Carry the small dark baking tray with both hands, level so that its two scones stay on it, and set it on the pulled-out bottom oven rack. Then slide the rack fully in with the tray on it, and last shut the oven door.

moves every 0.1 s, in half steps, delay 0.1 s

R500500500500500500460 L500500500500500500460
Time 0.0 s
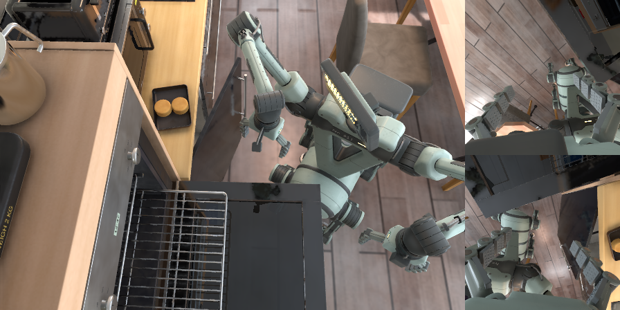C566 R517746366500600500416500554116e502711446 L592741284500600500416500554116e665708318

R495502506499502502460 L494502505499502502460
R485504516499504502460 L483502512499502502460e498510486
R468506536496508505500 L463504527498506506500e493518472
R449510555494512508500 L440512540496510509460e486522465
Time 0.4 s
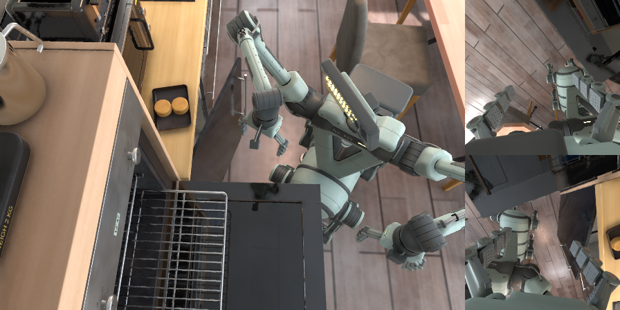C566 R514746368499600499417499556116e502712448 L590741286498600499417499555111e665709317

R438512571494516511460 L426514552494512511460e477514473
R431514576494518511460e499546579 L417512558495512514460e470500490
R429516579493518512460e521540585 L413514560494514515460e468490503
R429514582493518512460e530538584 L415514561494514515466e463490503
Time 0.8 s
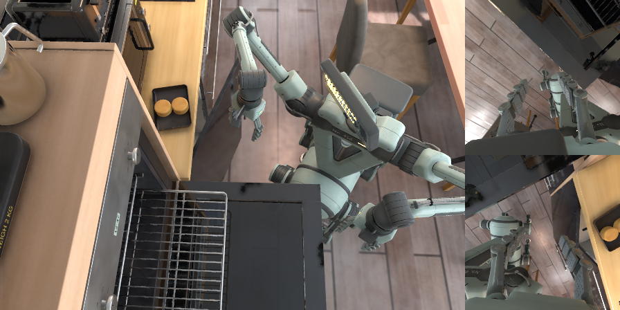C566 R500749384491599494425497566068e499722462 L573744298490599495422495563056e660711312

R429514582495518514469e536536579 L415514561495514514500e457500491
R429514579495520514500e544534572 L413514560495514514500
R429514579495520514500e554528568 L414514558494514515500
R428514584495518514500e560524564 L415514561494514515500
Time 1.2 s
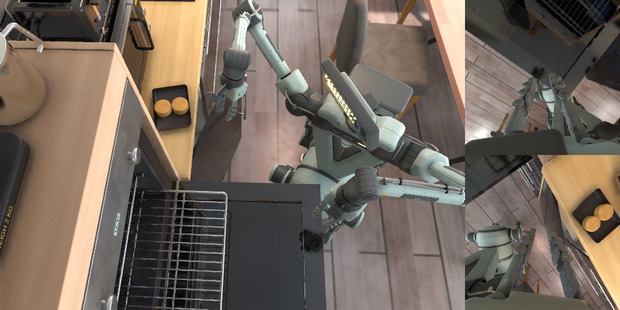C566 R485753401481598490435495576030e506732480 L554747311479597492430491571030e650710312

R428512584495520514500e551530555 L415514561494514515500
R426512582495520514500e554526548 L413514560494514515500
R426514582495520514500e548528543 L413514560495514514500
R426514582495520514500e534536538 L413514560495514514500
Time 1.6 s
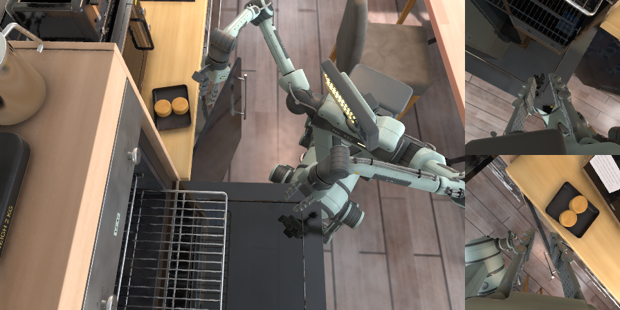C566 R469756419471595488447494585030e517739493 L535750325468594490439488578030e639707315

R423518580492520514500e525540531 L413514560494514515500
R421520576492520514500 L413514560494514515500
R419524572494522515500 L413512560494514515500
R417532565495522514500e501540516 L413514560494514515500e440504528
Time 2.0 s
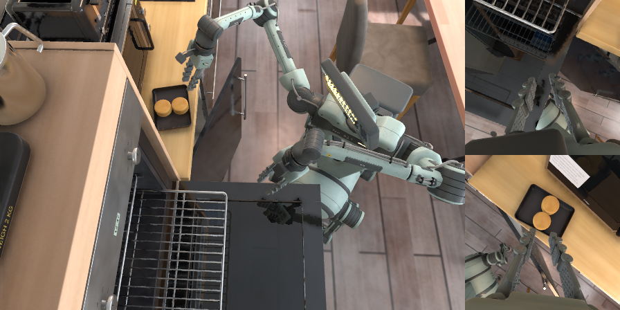C566 R452760436460591487460496592030e522748500 L516753339458590490449486585030e625706320

R414540556495522514500 L413514560494514515500e441504533
R410544548492522514500 L413514560494514515500e439506535
R413546537492522514500 L413514557494514515500e439510535
R418548526493520512500 L413518557492516517500e439514535
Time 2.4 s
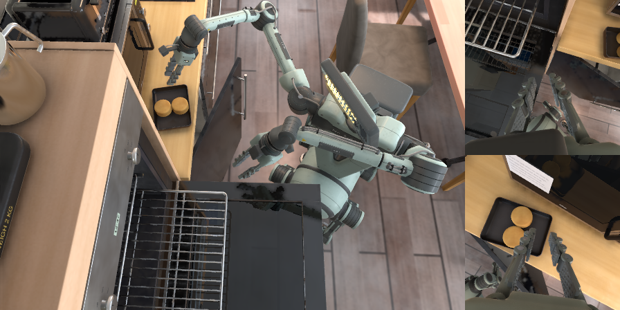C566 R433770447450586489476498597030e522755502 L497757352448585491460485590030e611708327

R434542516494516511500 L411524556492516517500e441518536
R456528509498510509500 L413528553491516518500e442522534
R478514506499506504500 L415536547490518520500e447524528
L417546541491522523500e451528523
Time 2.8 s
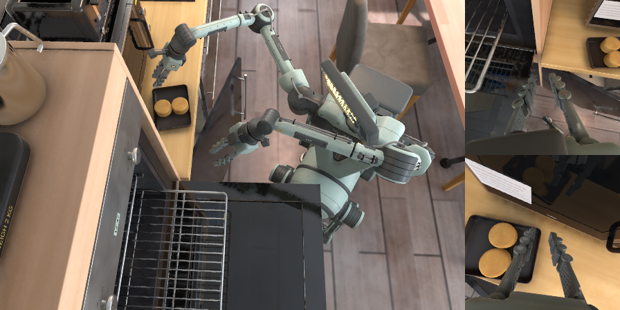C566 R421778450444582492485500599030e519758502 L478762365437577493473487595030e597712335

R499500502 L423554533491522523500e454530518
L433560523489522522500e460528513
L450552513491518518500
R500500500 L470538503495512514500
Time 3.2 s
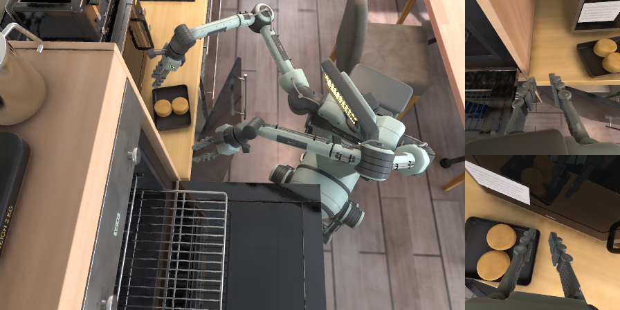C566 R421778450444582492486500599030e519758502 L463774372425566499491491599030e587718339

L487520498497506508500
hold
L498500499
hold
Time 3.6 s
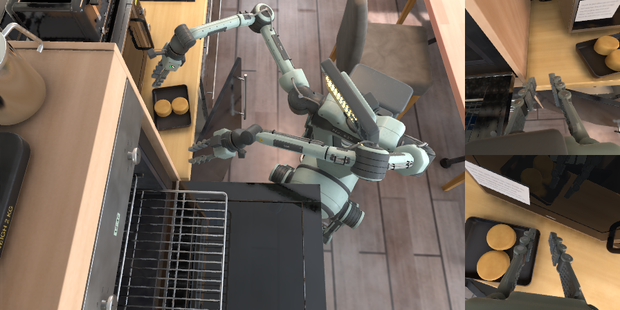C566 R421778450444582492486500599030e519758502 L460778372422563501495492600030e584720340

hold
R500508500
R501520498
R500534497
R501546496
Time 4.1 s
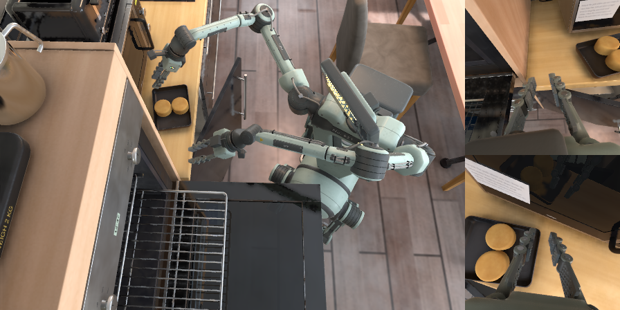C566 R421780450444582492486500599030e520758502 L460778372422563501495492600030e584720340

R501546496
R501536498
R501522498
hold
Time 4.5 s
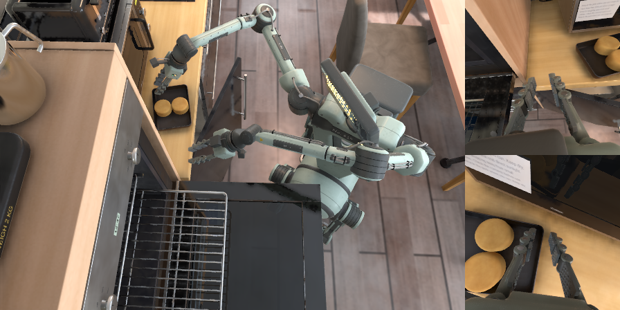C566 R421789449444582492486500599030e521760503 L460778372422563501495492600030e584720340

hold
R500500500500498500470
hold
hold
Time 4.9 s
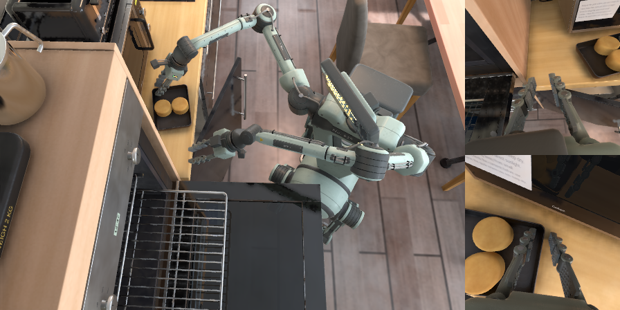C566 R421790449444582492485500599030e522760503 L460778372422563501495492600030e584720340

hold
hold
hold
hold
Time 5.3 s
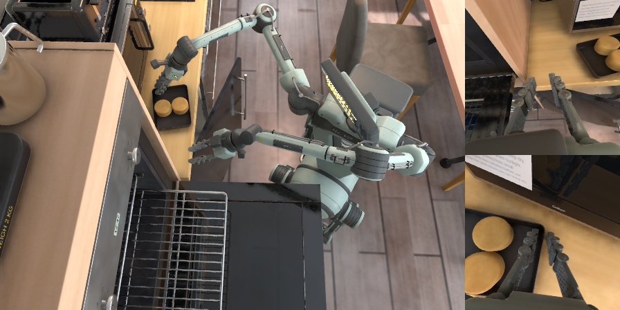C566 R421790449444582491485500599013e522760504 L460778372422563501495492600030e584720340

hold
hold
R502500501502500501500
R501500498
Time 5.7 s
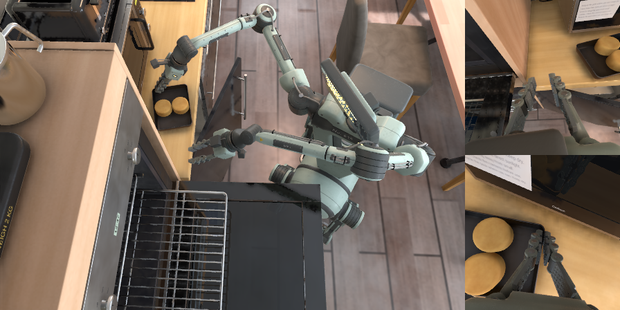C566 R421790449444582491485501599003e522760504 L460778372422563501495492600030e584720340

R502502494e496506499
R505502484
R511502468
R516500455
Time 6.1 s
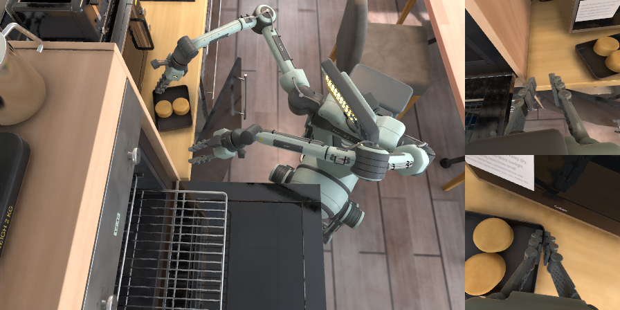C566 R421790447444582490485502599003e521761504 L460778372422563501495492600030e584720340

R519502444
R521502438
R522502437
R522502437
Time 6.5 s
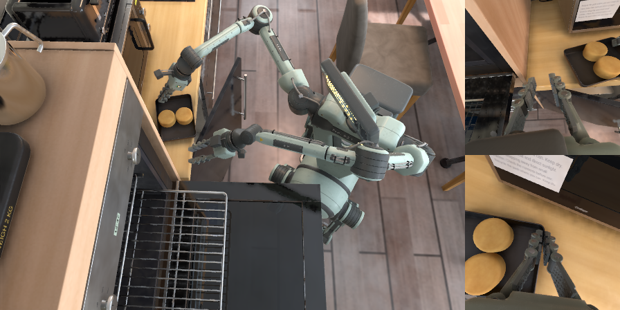C566 R426790436444582490485502599003e517760501 L460778372422563501495492600030e584720340

R521502438
R521502438e459504477
R520502443
R516502452
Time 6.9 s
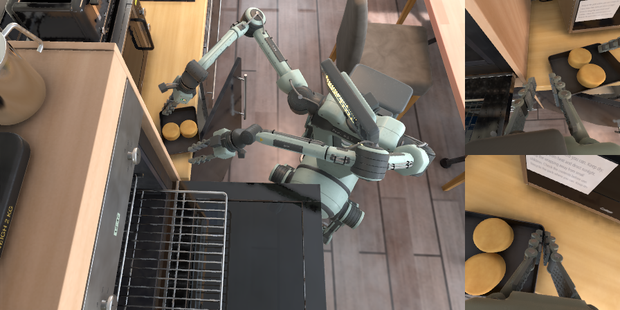C566 R430790422444582490485502599003e510759497 L460778372422563501495492600030e584720340

R512502467
R507502480
R503502492
hold
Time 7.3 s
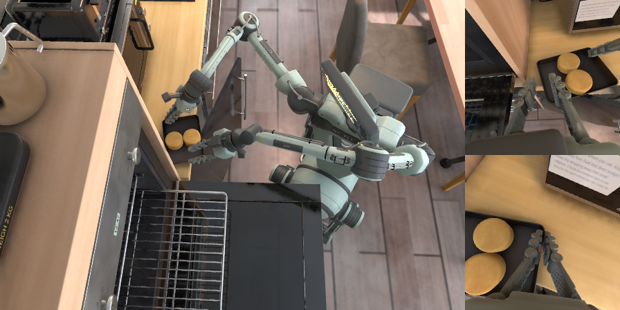C566 R433790414444582490485502599003e505760494 L460778372422563501495492600030e584720340

hold
hold
L500502500e499506492
Le493522472
Le488536459
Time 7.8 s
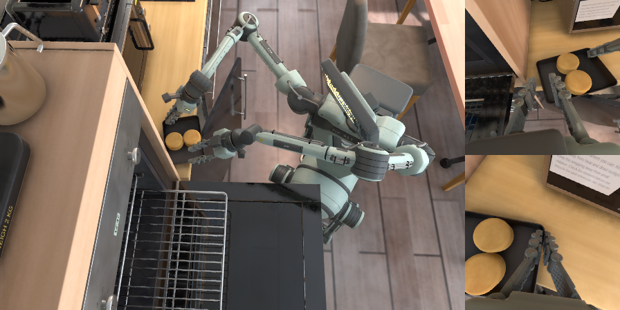C566 R433790414444582490485502599003e504760494 L460778372422563501495492600030e584721339

Le486542455
Le485548456
Le483552460
Le483556462
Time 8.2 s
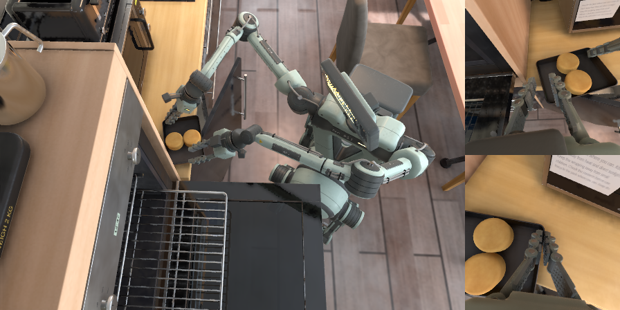C566 R433790414444582490485502599003e504760494 L460778372422563501495492600030e581730330

L498506499e486548472
L500518500e490536483
L503532502500498500500e493524490
L503546502
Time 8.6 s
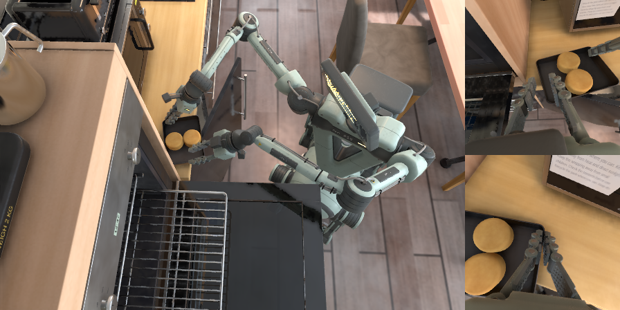C566 R433790414444582490485502599003e504760494 L460780372422563501495492600030e578740324

L503548502500498500470
L503540502500498500500
L503524502
L500510500
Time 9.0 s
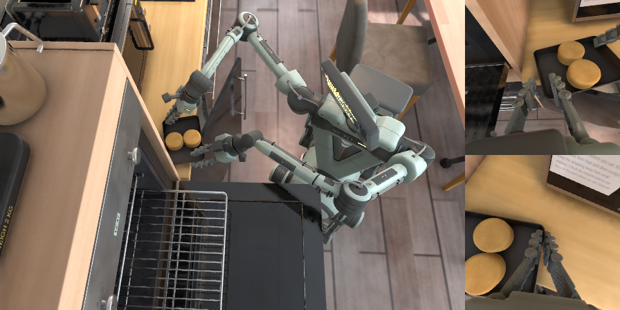C566 R433790414444582490485502599003e504760494 L461789373422563500494492599030e577744323

hold
hold
hold
hold
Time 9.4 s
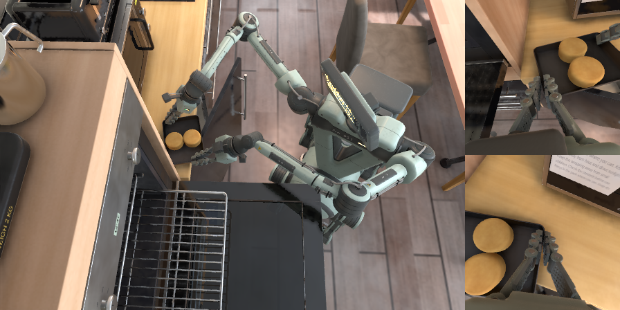C566 R433790414444582490485502599003e505760494 L461790372422563500493492599005e577744322

hold
hold
R500490500 L503488502
R502476501 L506474502
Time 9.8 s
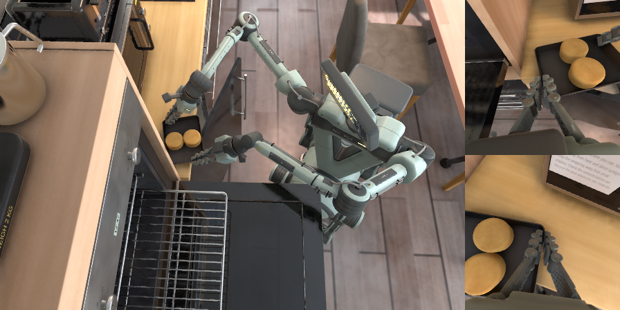C566 R433790414444582490486502599003e505760494 L461790372422563499491491599003e577744323

R507454500 L512452501e514472501
R516434499 L520434500
R531420498 L536418499
R548416499 L553414499
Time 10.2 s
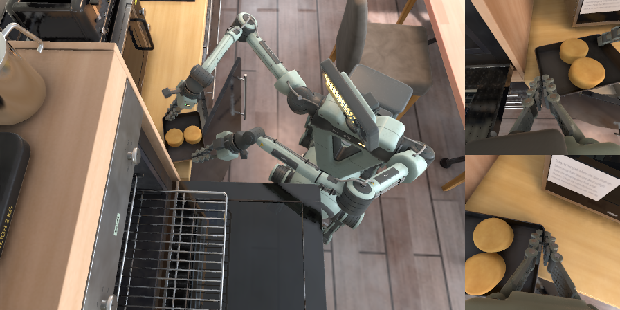C566 R435781414444582490485502599003e503760493 L463781372422563499491491599003e579740323

R563418499e500468490 L567416500
R572420501e534428501 L576420499
R576422492e554402498 L580420490
R575424479e547406487 L577422477
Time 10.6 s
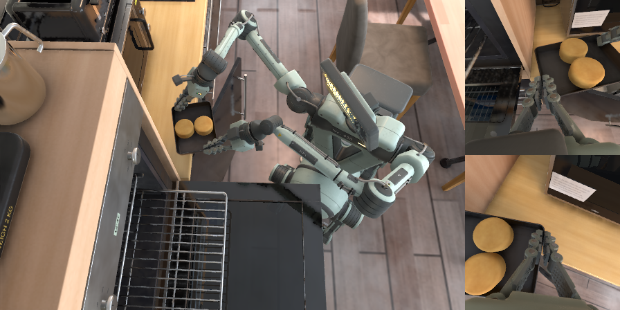C566 R449763414444582490485502599003e505753492 L476763372422563499491491599004e589730318

R565432459e525414469 L567432457
R551440441e516412455 L555440439
R534454418 L539454417
R518470401e496414422 L522470399
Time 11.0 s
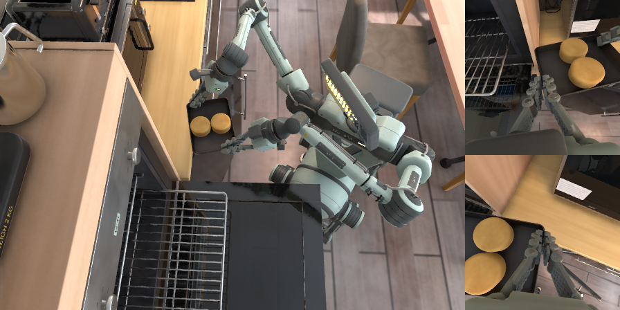C566 R463748405444582490485502599003e512734487 L491748363422563499492491599004e603725310

R501486391e488424412 L504484391
R489494390e487432406 L495494389
R487498390503500502500e471452401 L489498390
R484500391e455470397 L486498388
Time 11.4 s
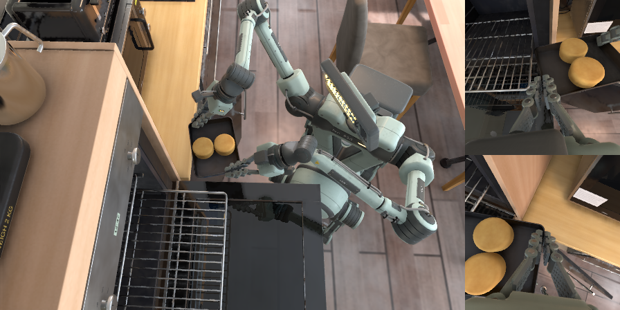C566 R465744382444583490485502599003e510717469 L492744341422563500492491599004e610731301

R477502391e454480394 L481502389
R471502391e458488392 L477502391
R464502394e461496391 L470502393
R455504397e467502393 L460502396
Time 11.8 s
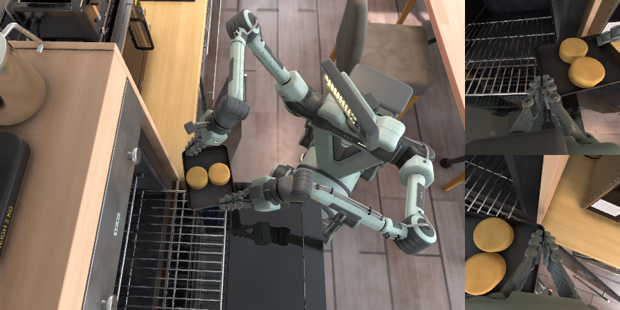C566 R461744358444583491486501599003e501713447 L488744317422563500492490599004e611738296

R447506401e468512392 L452504400
R444506404e467524393 L450504403
R448506412e479522400 L451506411
R453508423e486524412 L456508422
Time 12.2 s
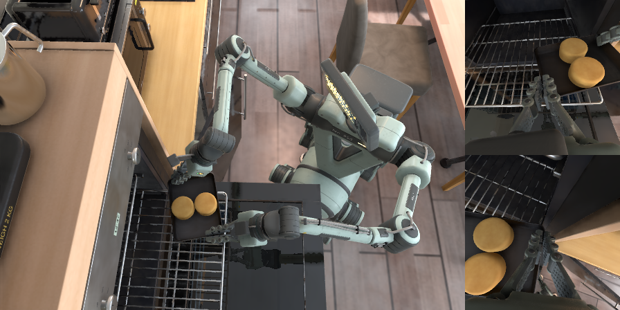C566 R451744336445583491485502599003e493716424 L478744295422563500492490599004e602743298

R464518444e488522436 L468518442
R476532465e490516463 L480532463
R486534485 L490534483
R494530495 L499530494
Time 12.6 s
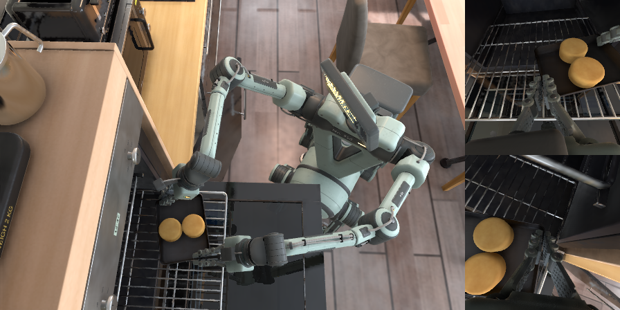C566 R444749324444583490485502599003e490720411 L471749282422563500492490599004e593746303

R497522500 L503524500
R497516500 L503516500
L502510501
hold
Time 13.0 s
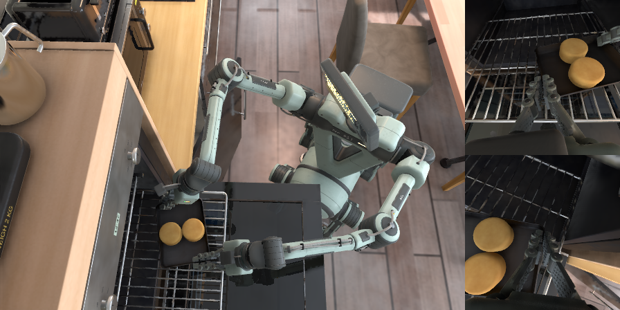C566 R443754322444582490485502599003e489722411 L470754281422562499492491599004e594749301

R498500503
hold
R500500500500500500500 L500500500500500500500
hold
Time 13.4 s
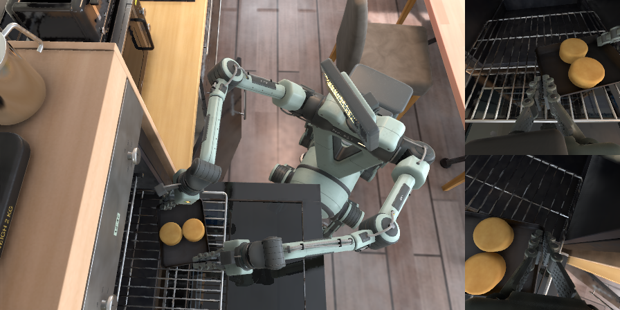C566 R443754323444582490485503599003e488722412 L470754281422562499491491599003e594750300

hold
hold
R499500502504500501524 L500500503497504500524
hold
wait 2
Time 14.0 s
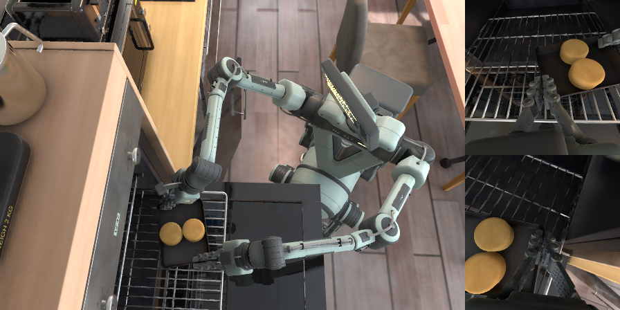C566 R444754323444582488485504599003e488722413 L470754281422562499490489599003e594749301

hold
L498504499
hold
hold
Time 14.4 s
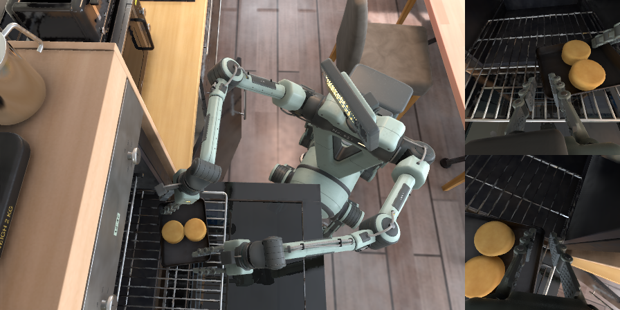C566 R443754323444582490485502599030e488722412 L471754281422562499491490599030e594750300

hold
R500494500499500502500 L500494500498502499500
R499486502495502504500 L502482501496504499500
R500476503488502503500 L505464504499502502500
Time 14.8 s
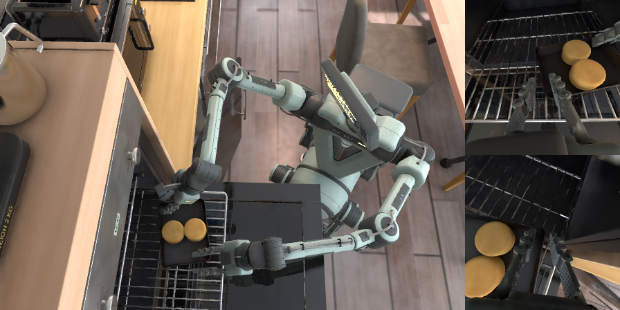C566 R443753323443582489485503599030e489722412 L470753281422563500493491599030e594749301

R503466502480500503470 L509454502
R513464500478496506500 L526462505509498504500
R525466496478492509500 L547480507517496508505
R550480487486484512500 L571496505522496511500
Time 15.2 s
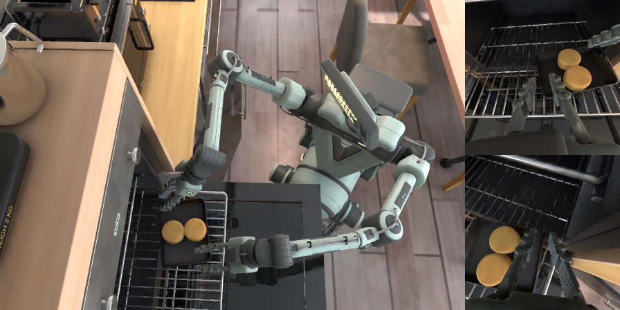C566 R445746323440577477484516597024e488721418 L475745282420560502492487599030e595746301

R570496480494476515500e500500527 L583502509526496512500e606532431
R582502476497472518500e500500520 L590502512530496513500e610534439
R585504476499472519500e504496515 L591504515530496513500
R586506474499470519500 L591504515529496514500
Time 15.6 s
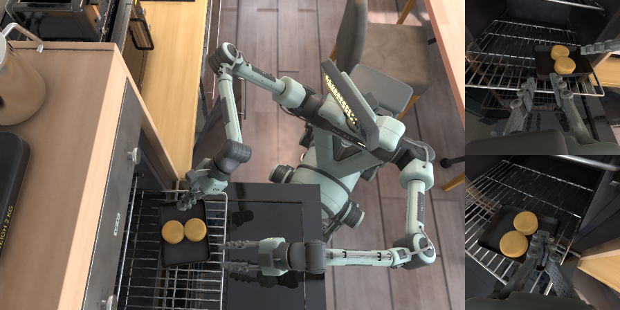C566 R461745319437568462464518592000e488720425 L493744284415551509491467594035e617752287

R586506474500470520500 L589504514530496513500
R585504476500470520500 L589504514530496513500
R585504476500470517500e507492498 L589504514530496513500
R586504474500470517500e505494494 L590504512530496513500
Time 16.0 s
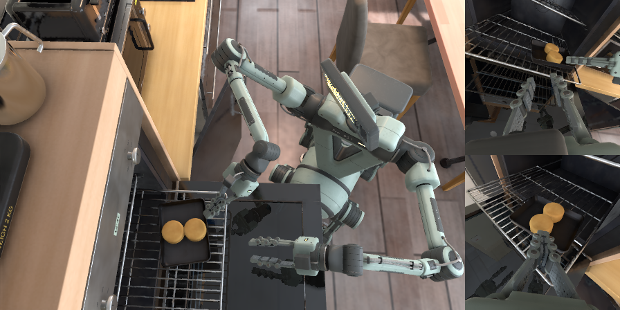C566 R480746313437557447442511581000e491718426 L513745287409539515491447584035e639763280

R583508475500470517500e509490492 L589504514530496513500
R574516478500472517500e507492490 L589506514529496514500
R555526483499478514500e502498491 L589506514529496514500
R526546489498486509500e493508492 L588508513530496513500
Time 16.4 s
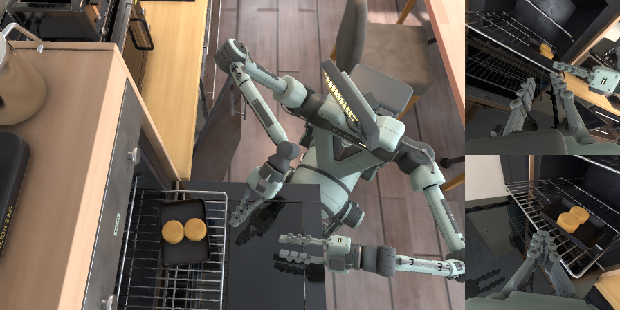C566 R497749308443549434425502567000e493716424 L532746290405525519495429570035e661772280

R499560494500492503500e484518495 L588512513530496513500
R476550499e478524503 L588520513529496514500
R463528503500498500500e477524511 L586526512529496514500
R463512503 L586532512529496514500
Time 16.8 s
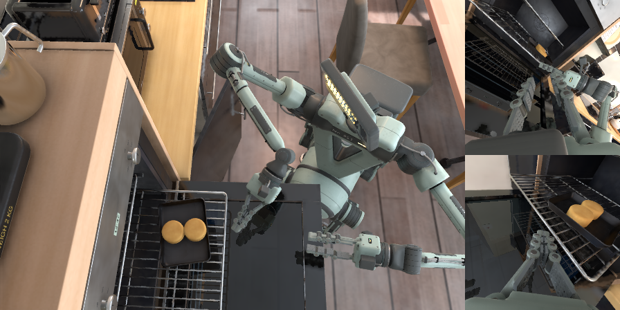C566 R496759307445547431422500562000e490719423 L552749293402511519501415553035e684781288

R472502501 L582538511528496513500
R482500501 L557532507521498508500
R486500502500502500500 L528520503512500504500
R487500500500504500500 L513514502506500502500
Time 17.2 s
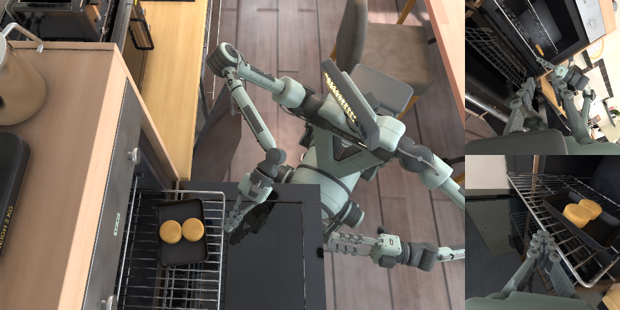C566 R490760307445547431422500562000e487722426 L566756295401499517507407537035e704785302

R491500498 L513510502504500501500
R493500500 L514510501504500501500
R492500501500502500500 L513510502505500504500
R490500500 L512512501505500504500
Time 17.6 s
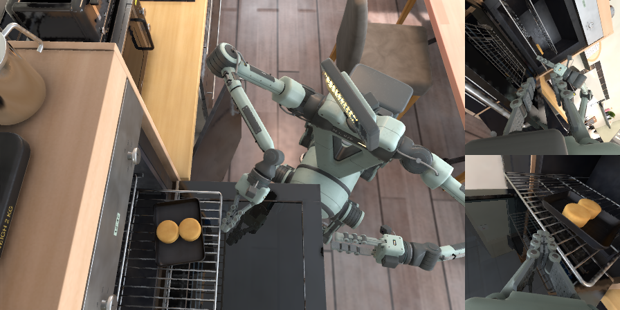C566 R488760307444547432423500564000e487722426 L569758295401497516508406534035e708785306

R493500500 L512510501503500502500
R490500500500502500500 L513510502504500501500
R490500500 L513510502506500502500e514500518
R490500500500502500500 L513510500e509510514
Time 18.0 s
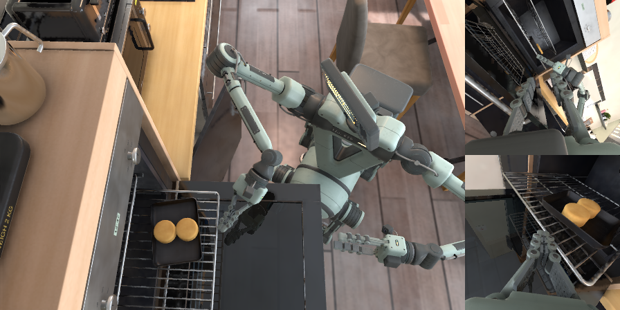C566 R486760307443547433424500565000e487722426 L572760295401495516510405530035e711783309

R488500499500502500500 L512512501504498501500e508520513
R483500500500504500500 L512514501506498502500e509522514
R479502502500504500500 L513516502505500504500e511524516
R477500501500504500500 L513516502505500504500e508526516
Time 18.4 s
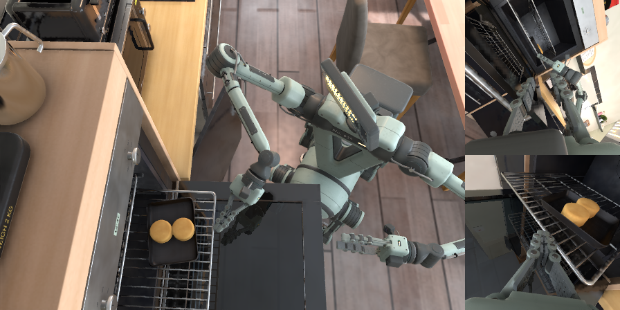C566 R483760307442547434425500566000e486723426 L575763296401493515511404527035e713786312

R477500501500506500500 L513518502506498502500
R476500499500506500500 L513518500506498502500
R477502501500504500500 L514518501506500502500
R477502501500504500500 L513516502505500504500
